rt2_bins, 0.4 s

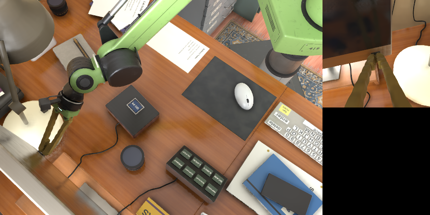R 387 -977 141, 53 -58 -62, -75 -67 -1, 0. Camera 648 -685 987, -37 6 -93, 15 99 1

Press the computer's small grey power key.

0 129 127 128 128 128 128 255
